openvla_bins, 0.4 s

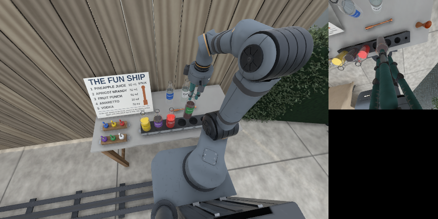R 158 -74 698, 0 53 85, 80 -51 32, 26. Camera 840, 0 -54 -84

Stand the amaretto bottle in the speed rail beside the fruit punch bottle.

104 155 123 128 128 128 27
